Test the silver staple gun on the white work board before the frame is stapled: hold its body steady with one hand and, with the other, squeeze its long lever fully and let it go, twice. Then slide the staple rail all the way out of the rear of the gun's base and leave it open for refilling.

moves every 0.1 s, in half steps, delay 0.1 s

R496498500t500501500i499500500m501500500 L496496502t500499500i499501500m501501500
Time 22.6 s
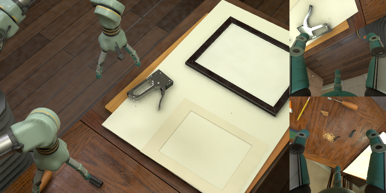C554 R433777388500600500563500578142t500418647i571541647m429541647e369722358 L468789500500600500437500422142t500582647i571459647m429459647e426725557

R500498504502494496500t500509500i492496500m508496500 L500496502500494500500t500491500i492505500m508505500
R503498508505482492500t500512500i490494500m510494500 L506492505500488500500t500488500i490506500m510506500
R508496517509466487500t500511500i491494500m509494500 L513488507500474500500t500489500i490506500m510506500
R513498526512448481500t500508499i491495499m509495499 L521484510500462500500t500492500i491505500m509505500
R519498534513434473500t500506500i491495500m509495500 L529482513500452500500t500494500i490505500m510505500
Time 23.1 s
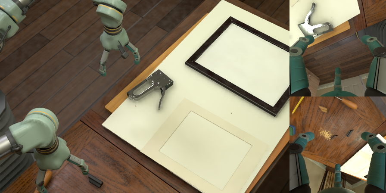C554 R436777391506600505548493587120t500432647i559534647m441534647e369723356 L471788501499600500448500415121t500569647i559466647m441466647e426725556

R524498541514424465500t500505500i491495500m509495500 L533480515500448498500t500495500i491505500m509505500
R528498545512418459500t500506500i490494500m510494500 L533480515500446498500t500495500i496502500m504502500
R528498545509416455500t500507500i490494500m510494500 L533480515500446498500t500493500i497502500m503502500
R528498545503416450500t500508500i490494500m510494500 L533480515500446500500t500500501i495503500m505503500
R528498545502418446500t500508500i490494500m510494500 L533480515500446500500t500492501i483510499m518510499e514494483
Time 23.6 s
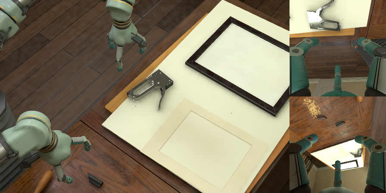C554 R443777401527594523485481597091t500442647i545526647m455526647e367731350 L479784504500600500486500401102t500560647i550471647m450471647e428722554

R527500547498422443500t500508500i490494500m510494500 L533478515500446500500t500498500i500500499m500500499e514494483
R527500547494424441500t500508500i490494500m510494500 L533478515500446498500t500490499i492504500m507504500
R528498545488426438500t500508500i489494500m511494500 L533478515502446498500t500501499i509495500m491495500
R529498545486430436500t500511500i491495500m509495500 L531480515502446500500
R529500545483432434500t500512500i495497500m505497500 L533480515500446500500
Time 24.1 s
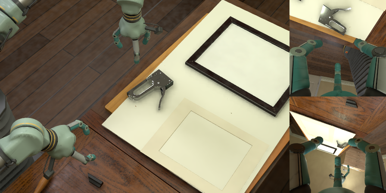C554 R450777411547579540430506571060t500454647i530517647m470517647e366742347 L486780508500600500527500404094t500556647i547473647m453473647e430720550

R527500547481436432500t500512500i497498500m503498500 L533480515500446500500
R527500547477440427500t500502499i498499499m502499499 L531480513500448498500
R527500547476444425500t500506498i489494496m511494496 L527480513500452498500
R529500545472448423500t500505500i499500500m501500500 L521484510500460498500
R529500547470452420500t500507499i493496498m507496498 L515486508500472500500
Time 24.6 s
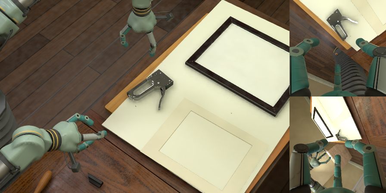C554 R458777422563557553423557530040t500466646i522513645m478513645e366755347 L494777511500600500561500420100t500558647i550471647m450471647e432717546

R529502547468458420500t500514496i486492494m514492494 L510490505500482500500
R527502547466462420500t500501500i501500500m499500500
R526500543468470424500t500497502i508504503m492504503
R520500536471476433500
R515500528477484447500t500497501i507504502m493504502
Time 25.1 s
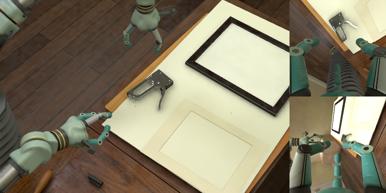C554 R465777432572531562464593494041t500469646i524514646m476514646e368766350 L495776511500600500567500426100t500558647i550471647m450471647e433717545

R510500521484490462500
R505498513490494477500
R501496506495498487500
R498496502
hold
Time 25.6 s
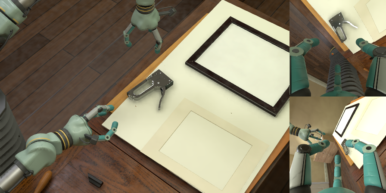C554 R467777435574523563483597485046t500469646i527515647m473515647e369770352 L495776511500600500567500425100t500558647i550471647m450471647e433717545

hold
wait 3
R494496501 L492494501
R492494501
hold
hold
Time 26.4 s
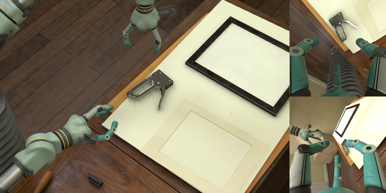C554 R466776435574523563483597486046t500469646i527515647m473515647e369770352 L495776511500600500567500425100t500558647i550471647m450471647e432717545

hold
L496496500500486500500
L496496500500472500500e506508497
L496496500500462500500
L496498502500462500500
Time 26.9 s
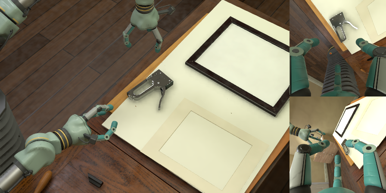C554 R466776435574523563483597486046t500469646i527515647m473515647e369770352 L495776511500600500576500435100t500558647i550471647m450471647e433717546

L496496502500462500500
L496496500500466500500
L496496500500476498500
hold
hold
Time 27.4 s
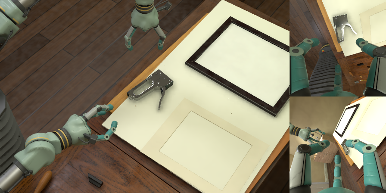C554 R466776435574523563483597486046t500469646i527515647m473515647e369770352 L495776511500600500588500453100t500558647i550471647m450471647e433718546

hold
hold
Re504478498
Re505460494
Re509442495
Re508442497
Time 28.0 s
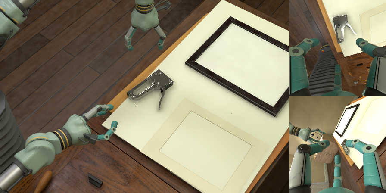C554 R466776435574522563483597486046t500469646i527515647m473515647e369765351 L495776511500600500588500453100t500558647i550471647m450471647e433718546

Re510446501
Re506454501
Re504458500
hold
Re506468505
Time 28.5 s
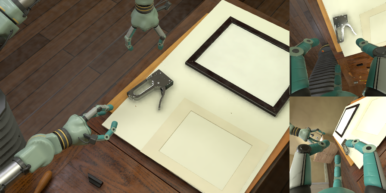C554 R466776435574522563483597486046t500469646i527515647m473515647e370756351 L495776511500600500588500453100t500558647i550471647m450471647e433718546

hold
hold
hold
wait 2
R496502500 L496500500
R496510500e504512504 L496508500e507512493
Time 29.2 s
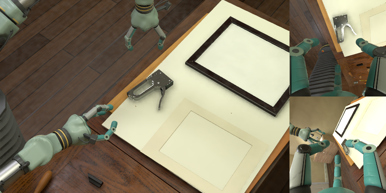C554 R466776435574523563483597486046t500469646i527515647m473515647e370753351 L495776511500600500588500453100t500558647i550471647m450471647e433718546

R496522500e504526504 L496522500e507524493
R498536500e504538504 L496536502e505540492
R498546500e504548504 L496546502e505550494
R496558502e504558504 L496556500e507558495
R496560502e502562504 L496558500e507560495
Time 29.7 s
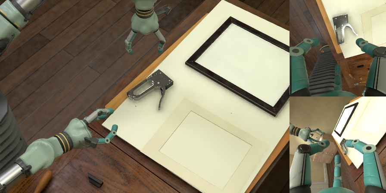C554 R466784435574523563483597486046t500469646i527515647m473515647e370762351 L495783511500600500588500453100t500558647i550471647m450471647e433727546

R496558502e502562504 L496558500e507558495
R496552500e504556504 L496552500e505556494
R496554500e504554504 L494554499e505556494
R496552500e504554504 L494552499e505556494
R496552500e504554504 L496552502e505556494
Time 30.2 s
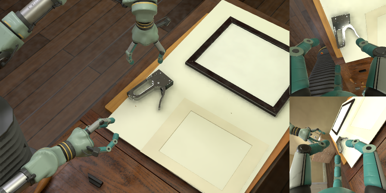C554 R466797435574523563483597486046t500469646i527515647m473515647e370776351 L495796511500600500588500453100t500558647i550471647m450471647e433739546

R498554500e504556504 L496552502e507556495
R498550500e504552504 L496550502e505554492
R498552500e504552504 L496550500e507554495
R496548500e502550502 L496548500e507552493
R496550500e502552502 L496550500e505554492
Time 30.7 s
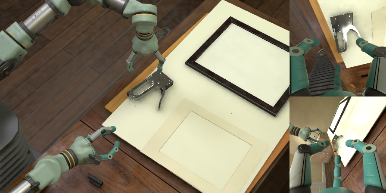C554 R466809435574523563483597486046t500469646i527515647m473515647e370788351 L495809511500600500588500453100t500558647i550471647m450471647e433751546

R496552500e502554502 L496552500e505554492
R496552500e504554504 L496552500500500500500e505556494
R496550500e504552504 L496550500e505556494
R496544500e504546502 L498544502e505552492
R498536500e504538504 L498534502e503544492
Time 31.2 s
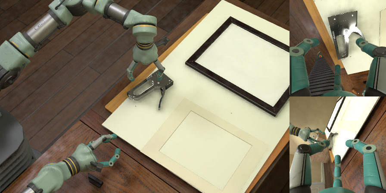C554 R466821435574523563483597486046t500469646i527515647m473515647e370799351 L495821511500600500588500453100t500558647i550471647m450471647e433763546

R498522502e504524504 L496520500e503528492
Re504510504 Le505514494
L496500500
R496498500
hold
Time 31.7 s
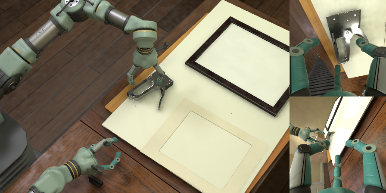C554 R466825435574522563483597486046t500469646i527515647m473515647e370802351 L495824511500600500588500453100t500558647i550471647m450471647e433767546

hold
hold
L500504500500516500500
L504512500500532500500
L504516502500542500500
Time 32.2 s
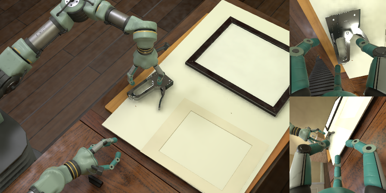C554 R466825435574523563483597486046t500469646i527515647m473515647e370802351 L495826511500600500584500446100t500558647i550471647m450471647e433767546

L500518500500544500500
L498518500500538498500
L496520500500530498500
L496520502
L496522502500508500500
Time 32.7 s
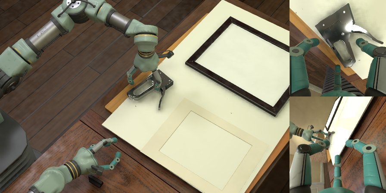C554 R466825435574523563483597486046t500469646i527515647m473515647e370802351 L496830511500600500567500426100t500558647i550471647m450471647e434769546

L496520502
L496518500
L498514500
L498510500
hold
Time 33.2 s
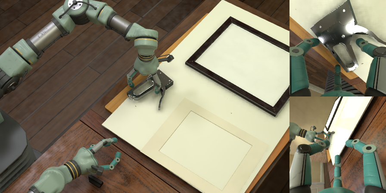C554 R466825435574523563483597486046t500469646i527515647m473515647e370802351 L496835511500600500566500425100t500558647i550471647m450471647e434771547

L496500500
hold
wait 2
Lt500493500i496503500m504503500
hold
Li495503500m504503500
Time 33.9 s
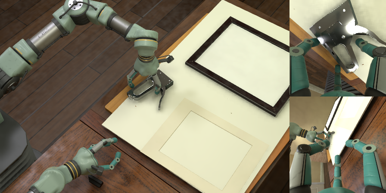C554 R466825435574523563483597486046t500469646i527515647m473515647e370802351 L496835511500600500567500425092t500553647i548473646m453473647e434771547

Lt500499500i495502500m505502500
Li495502500m505502500
Lt500499500i495502500m505502500
Lt500496500i496503500m504503500
Li496503500m504503500
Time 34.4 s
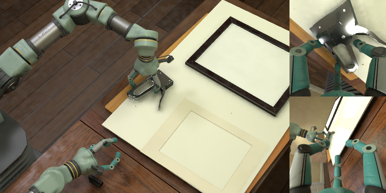C554 R466825435574523563483597486046t500469646i527515647m473515647e370802351 L496835511500600500567500425082t500550647i541476647m459476647e434771547

Lt500495500i496503500m504503500
Lt500495500i496503500m500501500
Lt500495500i496503500m499499500
Lt500500499i496503500
Li496503500
Lt500501500i496503500
Li496503500
Li496503500
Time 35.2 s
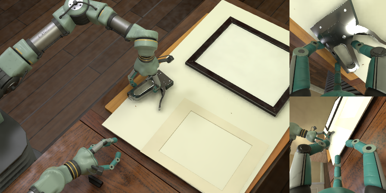C554 R466825435574523563483597486046t500469646i527515647m473515647e370802351 L496835511500600500567500425075t500547647i536478647m460476647e434771547

Li496503500
Li496504500
Li495504500
hold
Li495504499
Li495505499
Li495505499
hold
Li495505499
Lt500499499
Li495505499
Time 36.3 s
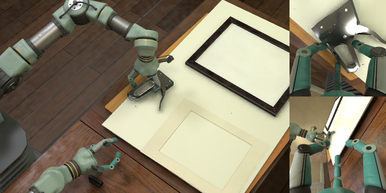C554 R466825435574523563483597486046t500469646i527515647m473515647e370802351 L496835511500600500567500425072t500548647i531480647m460476647e434771547

Lt500499500
Lt500499500i495505499
hold
Lt500499500i495505499
hold
Li495505499
Lt500499500
Li495505499
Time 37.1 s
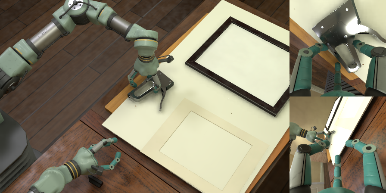C554 R466825435574523563483597486046t500469646i527515647m473515647e370802351 L496835511500600500567500425070t500550647i527482647m460476647e434771547

hold
Lt500499500i495505499
hold
Lt500499500i495505499
Lt500499500i495505499
hold
Lt500499500i495506499
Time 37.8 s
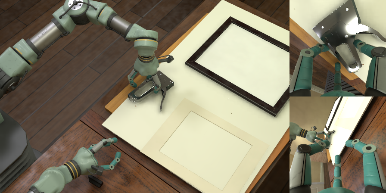C554 R466825435574523563483597486046t500469646i527515647m473515647e370802351 L496835511500600500567500425069t500552647i524483647m460476647e434771547

Lt500499500i495506499
Li495506499
Lt500499500i494506499
Lt500499500i494506499
Lt500499500i494506499
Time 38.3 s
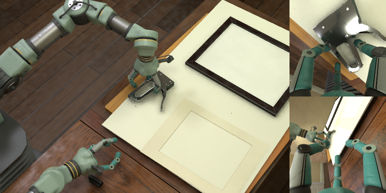C554 R466825435574523563483597486046t500469646i527515647m473515647e370802351 L496835511500600500567500425068t500553647i522485648m460476647e434771547

Lt500499500i493506499
Lt500499500i493507498
Li493507498
Lt500499500i493507498
Lt500499500i493507498
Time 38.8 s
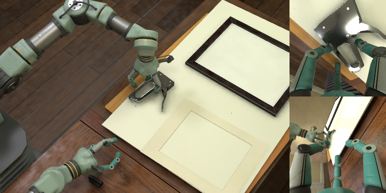C554 R466825435574523563483597486046t500469646i527515647m473515647e370802351 L496835511500600500567500425067t500555647i517487648m460476647e434771547

hold
Lt500499500i493507498
hold
Li493507498
Lt500480500i493509498m509506501
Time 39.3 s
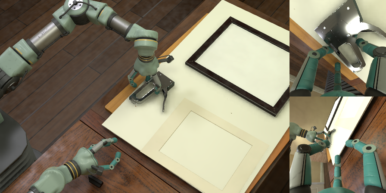C554 R466825435574523563483597486046t500469646i527515647m473515647e370802351 L496835511500600500567500425065t500558646i513489648m460476647e434771547

Li495511498m506504503
Li496514497m506504503
Lt500485499i495518495m506503502
Li494519495m506503502
Lm507504502
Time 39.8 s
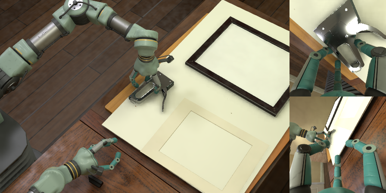C554 R466825435574523563483597486046t500469646i527515647m473515647e370802351 L496835511500600500567500425056t500553647i512487650m468481650e434771546

Lm508505501
hold
hold
hold
hold
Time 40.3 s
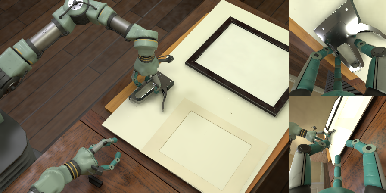C554 R466825435574523563483597486046t500469646i527515647m473515647e370802351 L496835511500600500567500425049t500553647i511487650m477487651e434771546

L496496502
L496494502
L496492502
L496488500
L498482500
L498478500
L498474500
L496474500
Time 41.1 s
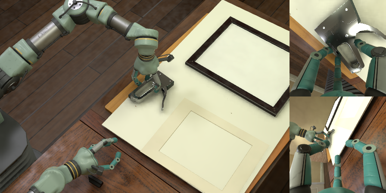C554 R466825435574523563483597486046t500469646i527515647m473515647e370802351 L496833512499600500567501425050t500553647i512487651m477487651e434770546

L496472500
L496476500
L496480500
hold
hold
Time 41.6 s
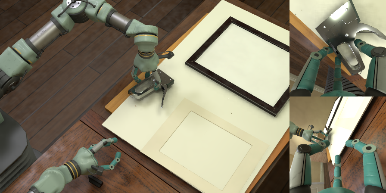C554 R466825435574523563483597486046t500469646i527515647m473515647e370802351 L496829512500600500567500425050t500553647i513487651m477487651e433768546

hold
L493492491500492498500e504506496
L486490482500484498500
L475490467500472498500
L469490455498464498500
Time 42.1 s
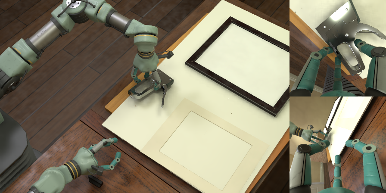C554 R466825435574523563483597486046t500469646i527515647m473515647e370802351 L495829510500600501571501429050t500553647i513487651m477487651e433768546

L462492442498454498500
L459492433498446500500
L457494429500442500500
L457494425500440500500
L457494425500440500500
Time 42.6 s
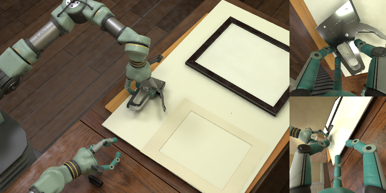C554 R466825435574523563483597486046t500469646i527515647m473515647e370802351 L487828496500600501592500460050t500553647i513487651m477487651e435766543

L460494423498440500500e519494470
L462494424498440498500
L464494424498438498500
L464496424498438500500
L466496422498440500500
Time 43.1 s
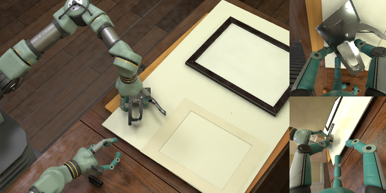C554 R466825435574523563483597486046t500469646i527515647m473515647e370802351 L479828480500600500600500505050t500553647i513487651m477487651e438763536

L470498424500442500500
L471500427500444500500
L477502435500450498500
L479504448500458498500
L486506460498468498500e515504467
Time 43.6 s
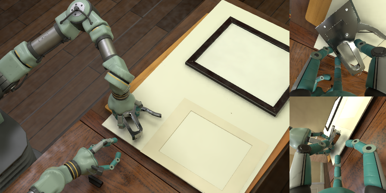C554 R466825435574523563483597486046t500469646i527515647m473515647e370802351 L473829464500600500589500545050t500553647i513487651m477487651e442760525

L489508473498476500500
L491508485
L495508493
L496506500
L498506500
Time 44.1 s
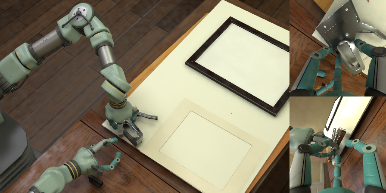C554 R466825435574523563483597486046t500469646i527515647m473515647e370802351 L472832459500600499583501556050t500553647i513487651m477487651e443761523

L498506500502500498500
L498504500
L498502500
L498500502
L496500502
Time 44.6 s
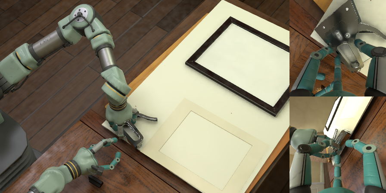C554 R466825435574523563483597486046t500469646i527515647m473515647e370802351 L472834459500600500583500556050t500553647i513487651m477487651e444762523

hold
L496498500
hold
L498498500
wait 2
Lt500516498i506497499m494496498
Lt500521496
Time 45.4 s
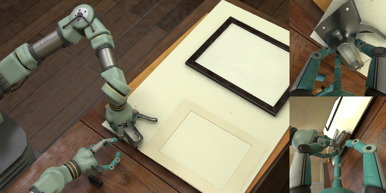C554 R466825435574523563483597486046t500469646i527515647m473515647e370802351 L472835459500600500583500556050t500553647i512487651m477487651e444762523

Lt500521496i507497499m494496498
L498498500500500500500t500512498i508496500m494497498
Lt500497502i507498499m494497498
Lt500491503i508499499m494497498
Lt500490502i508499498
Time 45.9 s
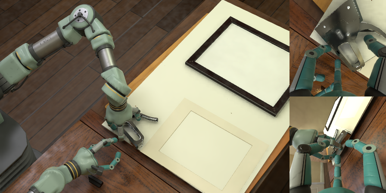C554 R466825435574523563483597486046t500469646i527515647m473515647e370802351 L472835459500600500583500556075t500572645i522484649m468481647e444762522

Li507498498
Lt500497500i505498498
hold
hold
Li501500500
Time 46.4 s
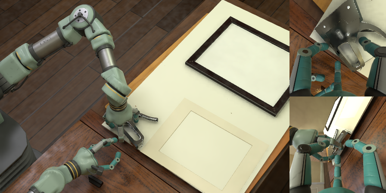C554 R466825435574523563483597486046t500469646i527515647m473515647e370802351 L472835459500600500583500556078t500564647i530482647m465480647e444762522

hold
Lt500490500i501500500m504502500
R498498502 L498484502t500482500
R502500502 L500472502t500483500
R504502504e509508511 L500458502500498500500t500499500i499501500m501501500
R505502507e511510513 L504454502500494500500t500497500i489507497m509505498
R507502509e509514513 L512458505498480502500t500492499i487508496m513508496
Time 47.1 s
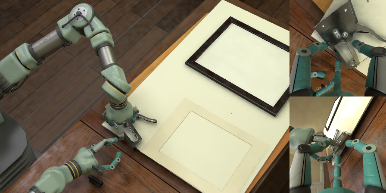C554 R467826435574523563483597486046t500469646i527515647m473515647e371803352 L472830459500600500582500557066t500550647i531482647m468482647e443759523

R509504509 L525466509496464504500t500489499i488507496m513508496
R511504509 L543474512491442505500t500496500i508496502m495497501e506508501
R511506509 L557482516489424507500t500496500m490494503e508520501
R511506511 L568488519489410509500t500496501e510526499
R511504509 L574490522487400509500
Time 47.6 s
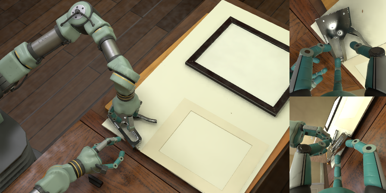C554 R470827437574523563483597486046t500469646i527515647m473515647e373805355 L481825462497600494555507583055t500541646i528484646m472484646e443761523

R511504509 L578494522487396509500t500498500i500499500m499500500
R509504509 L578496522487394509500t500498500i500499500m499500500
R509504511 L576498524487398509500t500498500
R509504509 L570500521487402509500
R511504509 L562502519489414507500e515524490
